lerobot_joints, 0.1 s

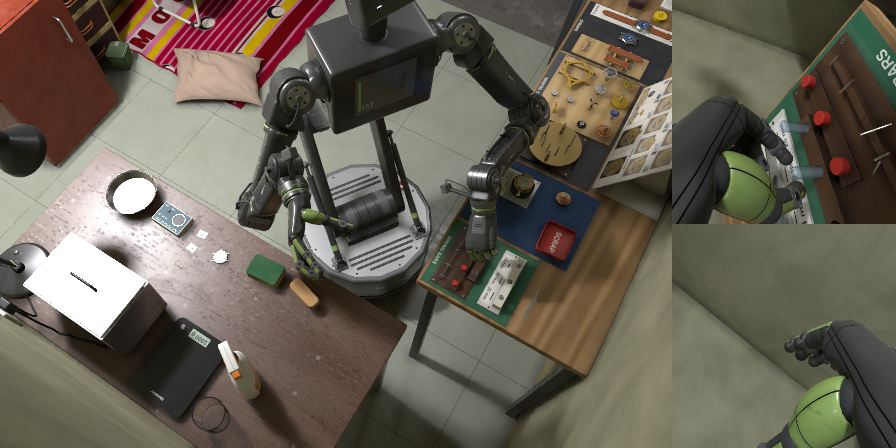R joints 31 34 11 138 24 -81 104, 491 -301 1249, 84 54 -7, 54 -84 5, 96, tips 15 -12 123, 21 106 124, 4 106 125, -13 107 122, -28 104 102. L joints 39 34 -56 112 22 -72 7, 499 111 856, 31 29 -91, -69 72 0, 8, tips 15 -30 124, 16 -62 124, 6 -44 73, -10 -40 65, -21 -39 58. Torso joints 427. Base. Camera 951 -455 2338, -42 15 -90, 40 92 -3
{"right_j1.pos": 31.0, "right_j2.pos": 34.0, "right_j3.pos": 11.2, "right_j4.pos": 138.2, "right_j5.pos": 23.6, "right_j6.pos": -80.6, "right_j7.pos": 104.2, "right_grip.pos": 100, "right_thumb_x.pos": 14.9, "right_thumb_y.pos": -12.0, "right_thumb_z.pos": 123.1, "right_index_x.pos": 21.1, "right_index_y.pos": 105.6, "right_index_z.pos": 124.2, "right_middle_x.pos": 3.9, "right_middle_y.pos": 106.3, "right_middle_z.pos": 125.3, "right_ring_x.pos": -12.5, "right_ring_y.pos": 106.7, "right_ring_z.pos": 121.6, "right_little_x.pos": -28.1, "right_little_y.pos": 104.4, "right_little_z.pos": 102.2, "left_j1.pos": 38.9, "left_j2.pos": 33.9, "left_j3.pos": -55.6, "left_j4.pos": 112.2, "left_j5.pos": 21.8, "left_j6.pos": -71.7, "left_j7.pos": 7.2, "left_grip.pos": 8, "left_thumb_x.pos": 15.5, "left_thumb_y.pos": -30.4, "left_thumb_z.pos": 123.7, "left_index_x.pos": 16.0, "left_index_y.pos": -62.4, "left_index_z.pos": 124.3, "left_middle_x.pos": 6.5, "left_middle_y.pos": -43.6, "left_middle_z.pos": 73.3, "left_ring_x.pos": -9.8, "left_ring_y.pos": -40.5, "left_ring_z.pos": 64.8, "left_little_x.pos": -21.2, "left_little_y.pos": -39.2, "left_little_z.pos": 58.5, "t1.pos": 426.8, "forward.pos": 0.0, "left.pos": 0.0, "turn_left.pos": 0.0}

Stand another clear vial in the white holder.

{"right_j1.pos": 31.0, "right_j2.pos": 34.0, "right_j3.pos": 11.2, "right_j4.pos": 138.2, "right_j5.pos": 23.6, "right_j6.pos": -80.6, "right_j7.pos": 104.2, "right_grip.pos": 100, "right_thumb_x.pos": 14.9, "right_thumb_y.pos": -12.0, "right_thumb_z.pos": 123.1, "right_index_x.pos": 21.1, "right_index_y.pos": 105.6, "right_index_z.pos": 124.3, "right_middle_x.pos": 3.9, "right_middle_y.pos": 106.3, "right_middle_z.pos": 125.3, "right_ring_x.pos": -12.6, "right_ring_y.pos": 106.7, "right_ring_z.pos": 121.6, "right_little_x.pos": -28.1, "right_little_y.pos": 104.3, "right_little_z.pos": 102.2, "left_j1.pos": 38.3, "left_j2.pos": 33.9, "left_j3.pos": -55.8, "left_j4.pos": 111.4, "left_j5.pos": 21.1, "left_j6.pos": -70.5, "left_j7.pos": 7.2, "left_grip.pos": 7, "left_thumb_x.pos": 15.5, "left_thumb_y.pos": -29.4, "left_thumb_z.pos": 124.7, "left_index_x.pos": 15.0, "left_index_y.pos": -64.4, "left_index_z.pos": 125.3, "left_middle_x.pos": 6.5, "left_middle_y.pos": -43.6, "left_middle_z.pos": 74.3, "left_ring_x.pos": -9.8, "left_ring_y.pos": -40.4, "left_ring_z.pos": 65.8, "left_little_x.pos": -21.1, "left_little_y.pos": -39.1, "left_little_z.pos": 58.7, "t1.pos": 426.9, "forward.pos": 0.0, "left.pos": 0.0, "turn_left.pos": 0.0}
